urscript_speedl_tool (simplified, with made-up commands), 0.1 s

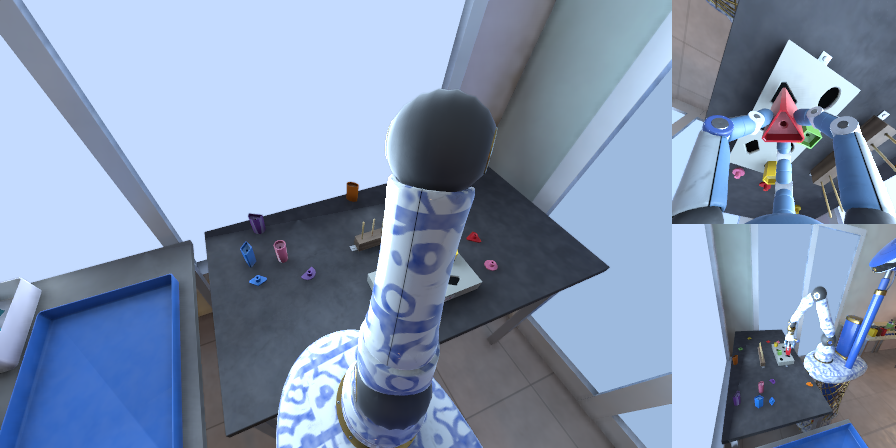R 214 666 382, 0 100 1, -37 -1 93, 26, tips 0 -22 145, 18 10 145, -18 10 145. Base. Camera 802, 0 75 66, 100 0 0

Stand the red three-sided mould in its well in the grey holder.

speedl(in_tool([0.000, 0.000, 0.000, 0.00, 0.00, 0.00]), a=5)
rq_move(234)
set_thumb([0.000, 0.000, 0.000])
set_index([0.000, 0.000, 0.000])
set_middle([0.000, 0.000, 0.000])
set_base([0.000, 0.000, 0.00])
